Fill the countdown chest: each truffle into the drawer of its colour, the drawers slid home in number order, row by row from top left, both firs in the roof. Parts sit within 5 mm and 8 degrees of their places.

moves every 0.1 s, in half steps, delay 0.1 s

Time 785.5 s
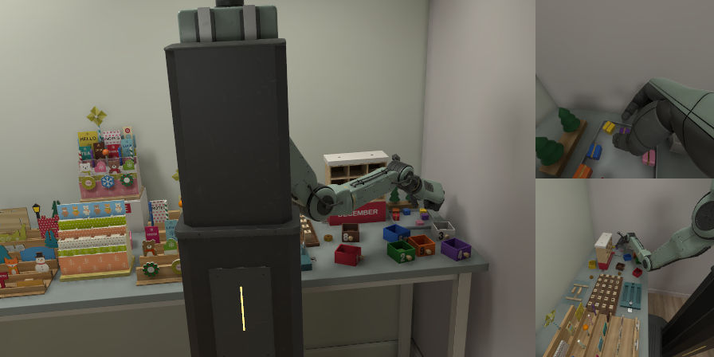C519 R628676676502579562600501496017t520531649i520581650m508552590r487549580e524633589

R502500500
hold
hold
R500520500500498500500
R500538500
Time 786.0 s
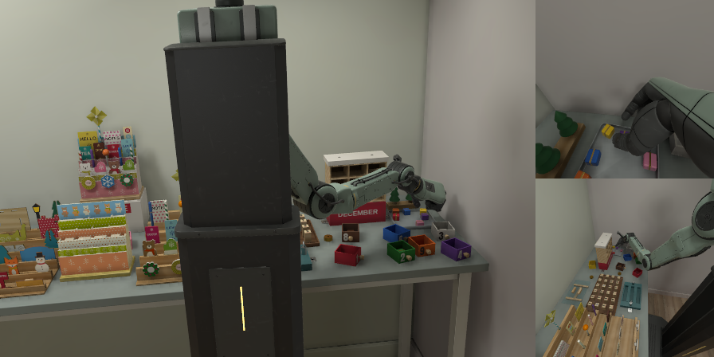C519 R629676676503579562600500495017t520531649i520581650m508552590r487549580e525632590

R500538500498498500500
R500526500
R500514498500500500500
hold
hold
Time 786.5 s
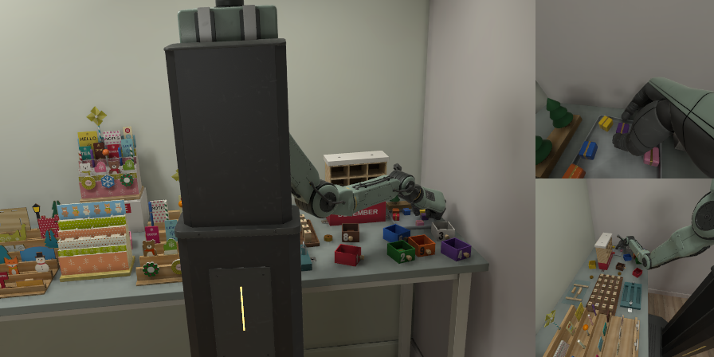C519 R629684676502579561600500496017t520531649i520581650m508552590r487549580e526631591

hold
Rt500504500i500496500
Rt500505500i501495500
Rt500505500i501495500
Rt500504500i501495500
Rt500504500i500495500
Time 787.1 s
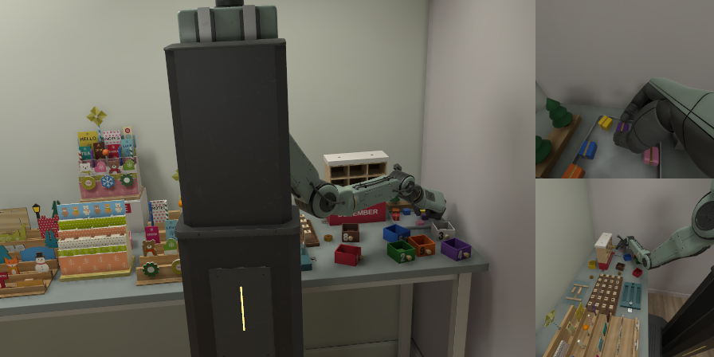C519 R629684676502579561600500496010t520535649i521576650m508552589r487549580e526631591

Ri500495500
Rt500502499i500497499r500500499
Rt500505498i501495498m500500497r500500496
Rm500500496
Rt500507499i501494499r500500496
Rt500507499m500500496r500500497
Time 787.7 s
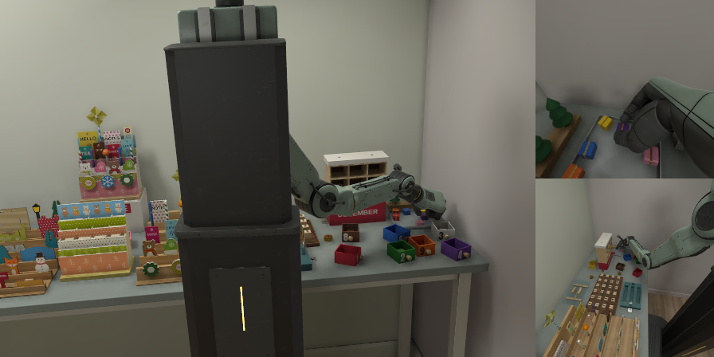C519 R629684676502579561600500496007t520537648i521573650m508552587r487549577e526631591

Rm500500496r500500497
R496492500i500493498m500500496r500500497
R492478500m500500496r500501497
R476466495500496500500t500505499i500495499m500500496r500501497
R452454489500492500500m500501497
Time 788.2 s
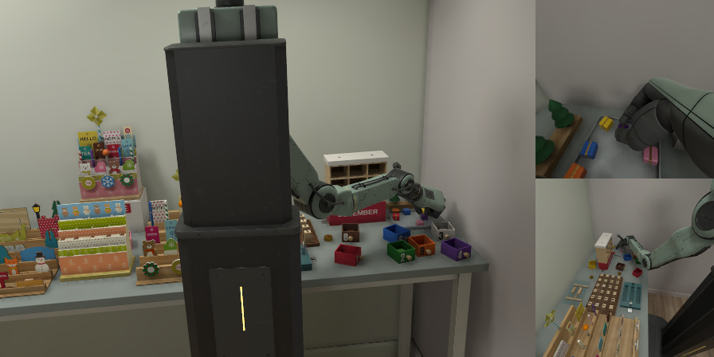C519 R628682676502579561600500496000t520542648i522568649m508552581r487549572e525632590

R434450484500484500500t499497501i499503501m500500510r500499509
R424452482500474500500t500500501i500500501
R417456478502466500500t500501501i500499501
R444472483502474502500t500503501
R478490493t500504500i501496500
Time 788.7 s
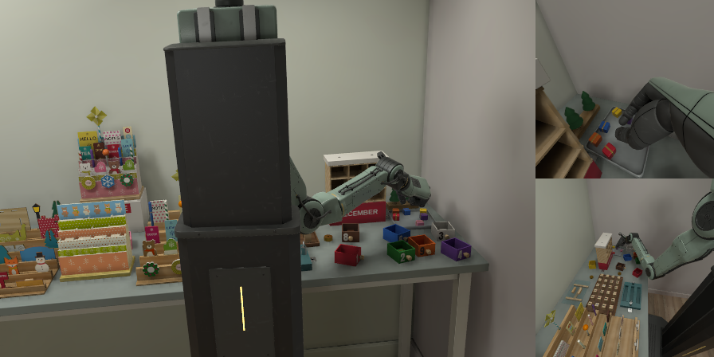C519 R610669671492579561599499514000t520543648i522567650m508552589r487548580e514640582

Rt500504500i501496500
R502500502t500505500i500497500
Rt500502500
Rt500504499i500495499m500500499r500500499
R500498498t500506498i501493498m500500497r500500497
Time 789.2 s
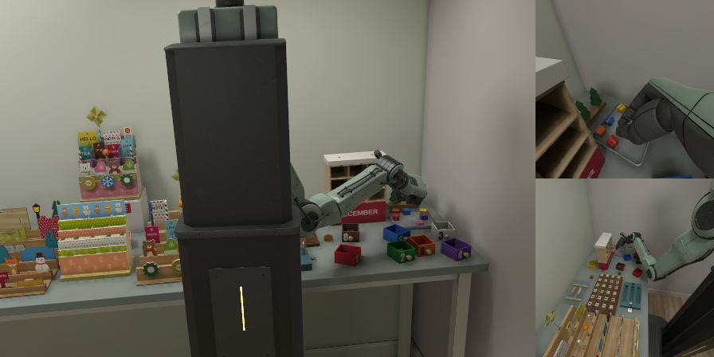C519 R607668670488579560598500519000t520547649i522564651m508553590r487548580e513640581

R504490486498500500500t501503499i501496499m500500498r500500498
R507482470494498498500t500498500i499503500m500499500r499500500
R509480458486494496500t500495500i498511501m500500502r500500502
R511484454478490495500t500495500
R511486454472486495500i499505500
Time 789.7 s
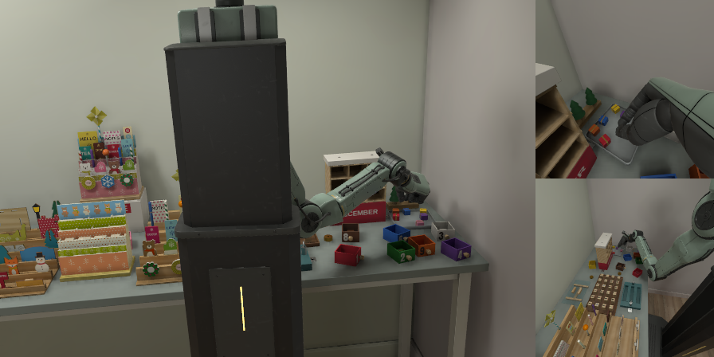C519 R608665664488582556598500521000t519546649i522566651m508552589r486548579e514640580

R513486452470484493500i500500499
R513486452468484491500
R511488450468486489500
R511488450470486489500
R511490452470486489500
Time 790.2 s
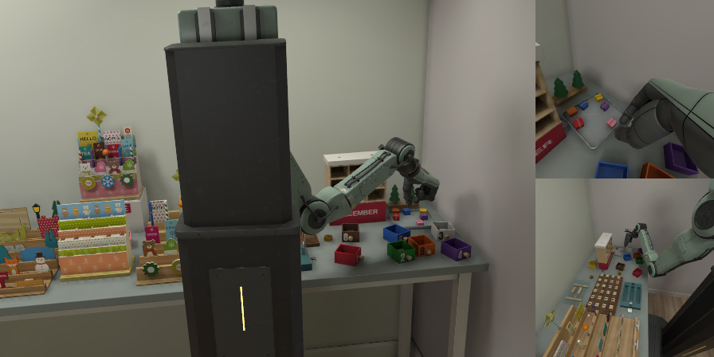C519 R612662649490595529594500534000t519542649i521570650m508553589r487549580e519638580

R511490454470486489500
R509492454474486489500
R509490454480490490500
R507492458486494492500
R505496474492496496500
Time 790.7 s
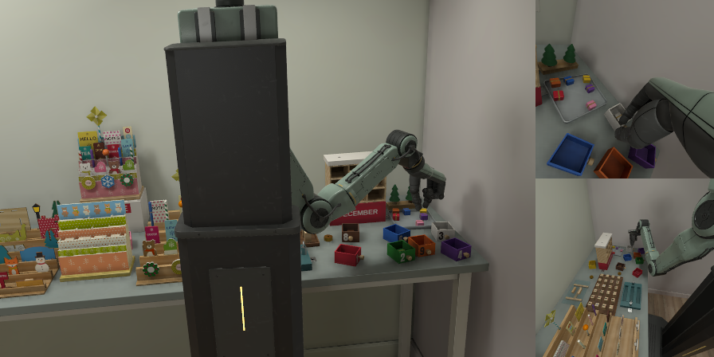C519 R615659635498600504589500545000t519542649i521571650m508553589r487549580e521638580

hold
R500500500
hold
B501500500
B509500500
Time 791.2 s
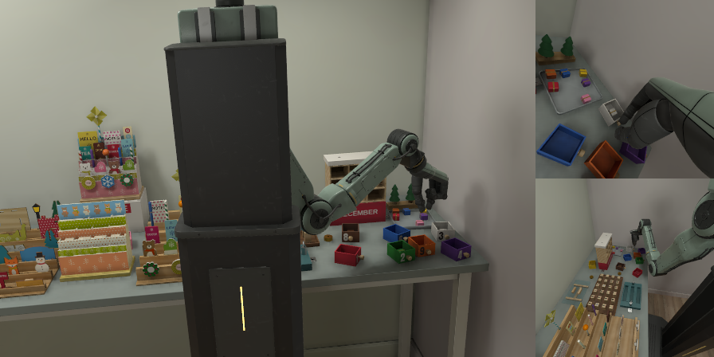C519 R615659631500600500588500547000t519542649i521571650m508553589r487549580e521638579

B522500500
B533500500
B537500501
B532500501
B519500500
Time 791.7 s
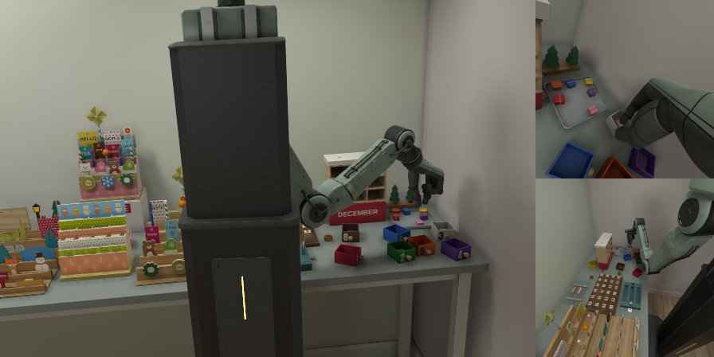C519 R616659645500600500588500547000t519542649i521571650m508553589r487549580e521638592

hold
hold
hold
hold
hold
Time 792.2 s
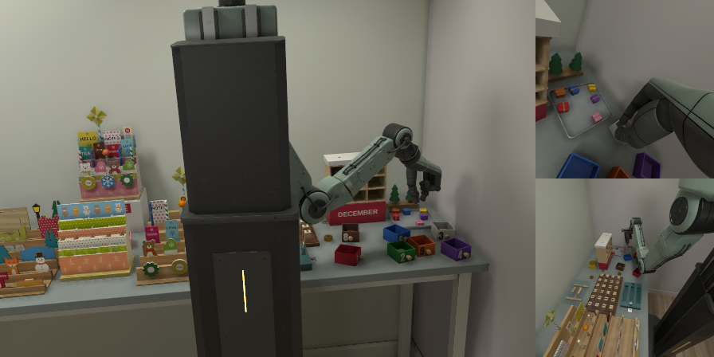C519 R616658648500600500588500547000t519542649i521571650m508553589r487549580e521638596

hold
hold
hold
hold
hold
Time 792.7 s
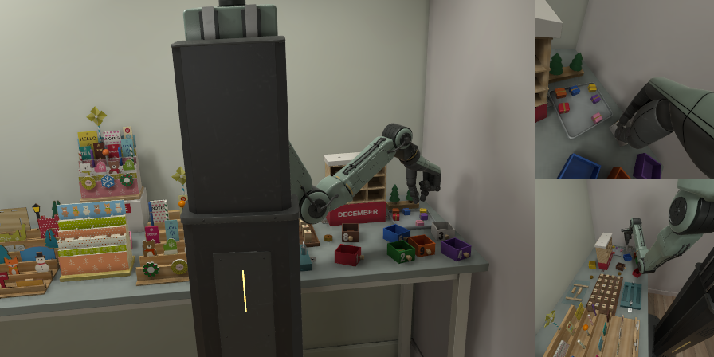C519 R616659649500600500588500547000t519542649i521571650m508553589r487549580e521638596

R504500510t500497500i500503500
R510500520502502502500t500493500i499506500
R515506528510508504500t500490500i499510500
R517516530516514508500t500491500i499509500
R517522530522516509500
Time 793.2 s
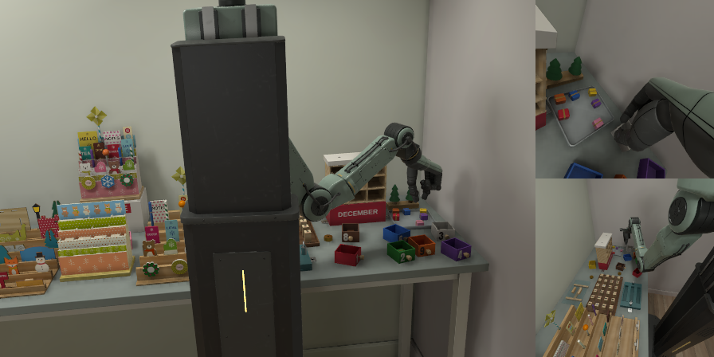C519 R618659653498600503589500545009t519536649i521576650m508553590r487549580e523636598

R517522528526518509500
R515522526526520509500
R515522526526520507500
R515524526526518507500
R513524526528518505500
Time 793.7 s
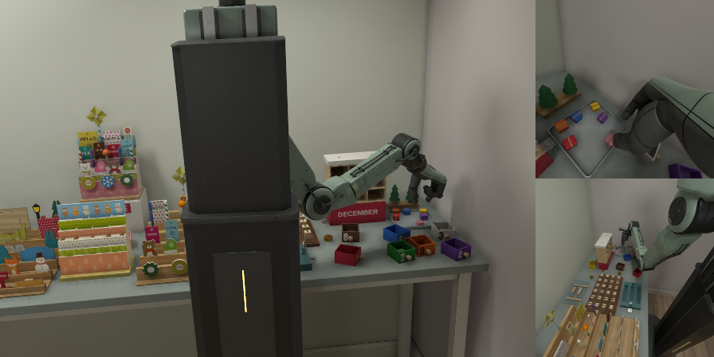C519 R622665662492596527596500528017t519531649i520582650m508553590r487549580e524636598

R513524528528520503500
R513526526528520503500
R511524526526518503500
R511524524524518501500
R511524526520514502500
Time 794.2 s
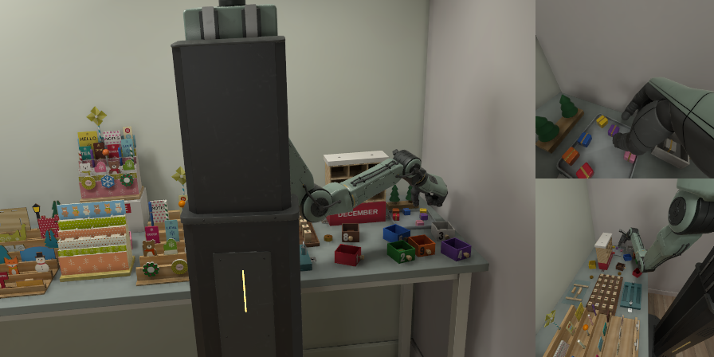C519 R626672670494585552599500511017t519531649i520582650m508553590r487549580e523637597

R511522526514510500500
R508512518
R502506506502502500500
hold
hold
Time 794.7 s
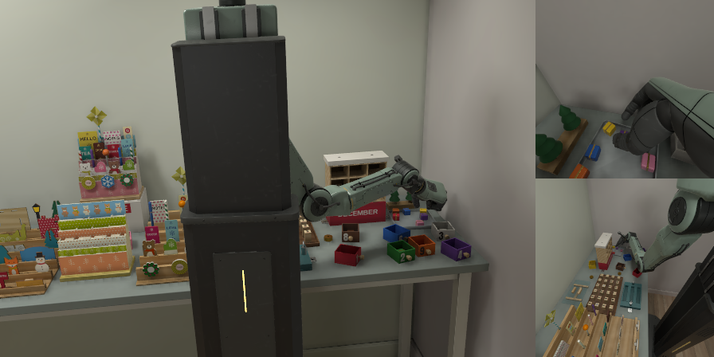C519 R628676676498579561600500503017t519531649i520582650m508553590r487549580e522637598

R500518498
R500536498
R500538498
R500528498
R498514498
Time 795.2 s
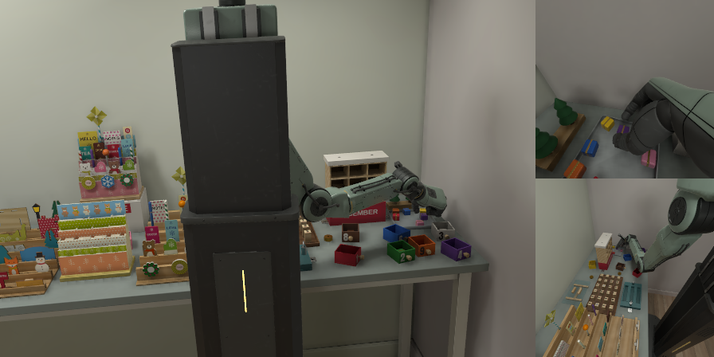C519 R628682676498579561600500503017t519531649i520582650m508553590r487549580e522637598

hold
hold
hold
Rt500503500i500498500
Rt500506500i500495500
Rt500506500
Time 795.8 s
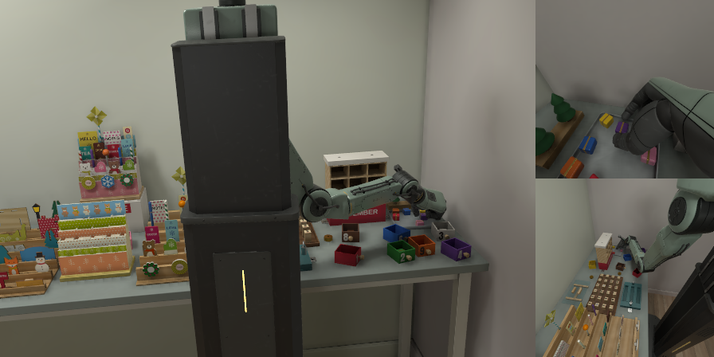C519 R628684676498579561600500503016t519532649i520581650m508553589r487549580e522637598

Rt500505500i500495500
Rt500505500i501495500
Rt500505500i501495500
Rt500503499i500497499
Rt500505498i500494498m500500496r500500497
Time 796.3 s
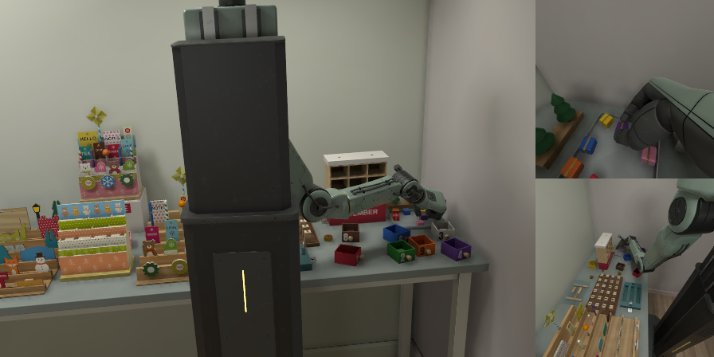C519 R628684676498579561600500503007t520538649i521576651m508553589r487549580e522637598

Rr500500496
Rt501508498i501492498
Rm500500496r500500497
Rr500500497
R500498500m500500496r500500497
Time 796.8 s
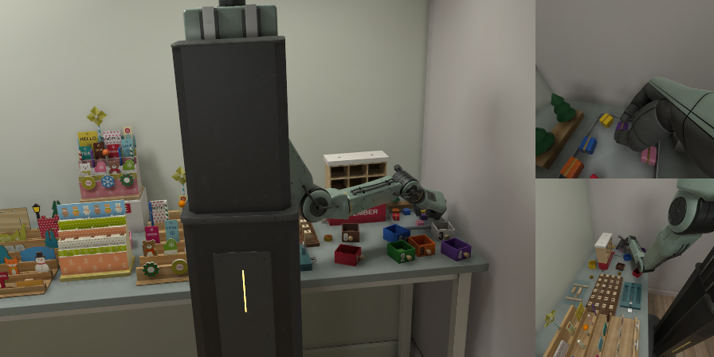C519 R628684676498579561600500503006t519538649i521574650m508553584r487549575e522637598

R496484500m500500496r500500497
R486470498r500501497
R460458491500494500500t500502500m500500498
R436448484500488500500m500500499r500501498
R423448480500478500500t499497502i499503502m500499510r500499509
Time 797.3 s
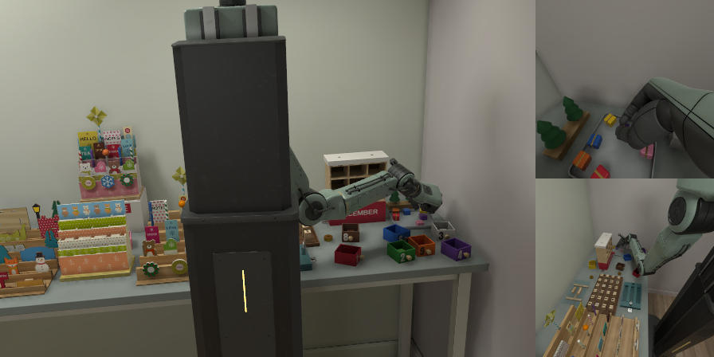C519 R622676674496579561600500506000t520545647i522568648m508553579r487550571e518639596

R417454480500470500500t499501501i499501502
R415460476500466500500t499502501
R415468468500464502500t500505500i501495500
R437480470502472502500t500505500i501494500
R472494485t500505500i501494500
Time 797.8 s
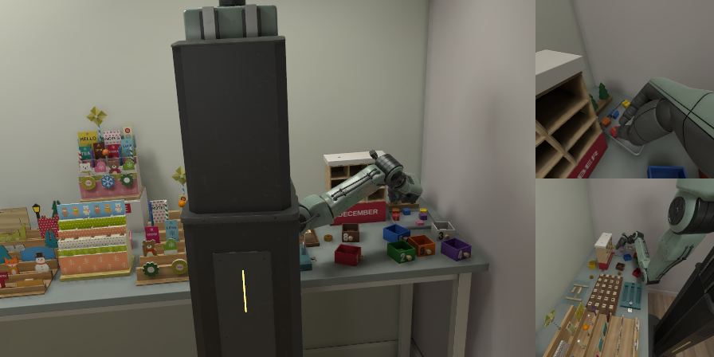C519 R599665667481579558595499532000t520547649i522567650m508552589r487548580e507645588

Rt500502499i500497499
Rt500508498i501492498m500500497r500500497
Rt500505499i500495499m500500496r500500496
Rt500505499i500497499m500500497r500500497
Rt500503499i500499500m500501500r499500500
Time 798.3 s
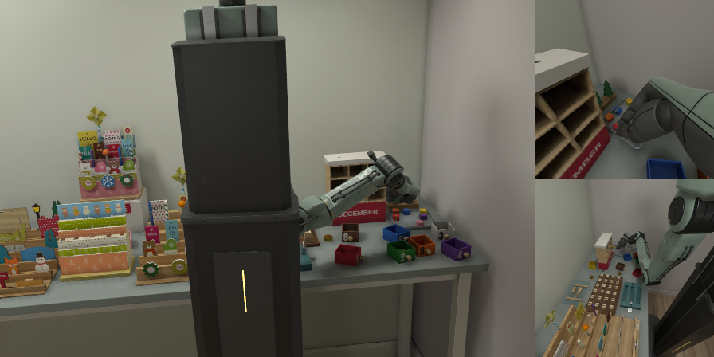C519 R597665666479579558594500535000t519548649i522563650m508552586r487549577e505645587

Rt500502499i501500500m500500502r500500502
hold
Rt501505499i501496499
Rt501506498i501494498m500500498r500500499
R508498502t501503499i500496499m500500498
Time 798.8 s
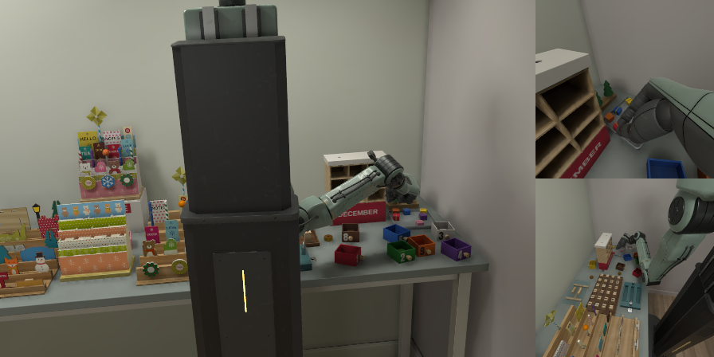C519 R597665666479579558594500535000t519549649i523564651m508552588r487548578e505645587

R524498507500502500500t500494500i499505500m499500500r499500500
R546508515500510500500t500484500i497518501m500500503r500500502
R571522524500522500500t500482500i497518500
R585532528500532500500i498518500
R589536528500536500500i499506498r500500501
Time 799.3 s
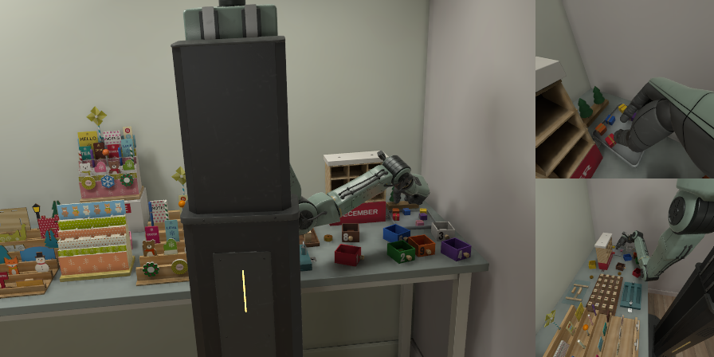C519 R610668670484578560597500525012t519534649i520579651m508552589r487548579e512643590

R581534526498532498500t500498500
R569530522498524498500
R544520515500514498500
R520508506
hold
